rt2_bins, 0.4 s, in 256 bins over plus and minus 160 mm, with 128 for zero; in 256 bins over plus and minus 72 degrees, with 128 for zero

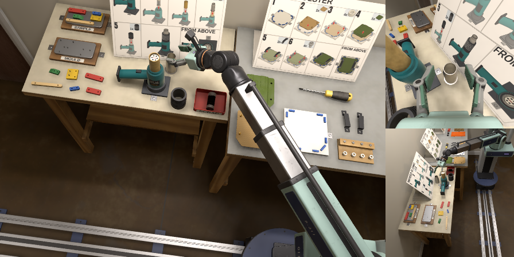R 640 -685 913, 73 -40 -55, -48 -88 0, 64. Base. Camera 566 11 1860, -2 -40 -92, -99 -12 7

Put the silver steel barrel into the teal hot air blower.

0 134 125 92 128 128 128 86 128 128 128
